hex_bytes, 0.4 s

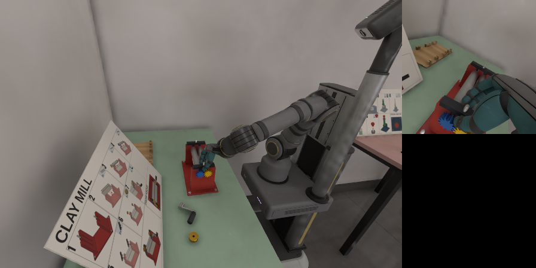R 30 417 530, -37 93 -4, -18 -2 98, 24, tips 12 21 105, 18 57 105, 4 57 105. Base. Camera 536, 2 48 88, 100 -5 0

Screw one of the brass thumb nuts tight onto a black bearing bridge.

85C803727800800800B60800800800800800800800800800800800800
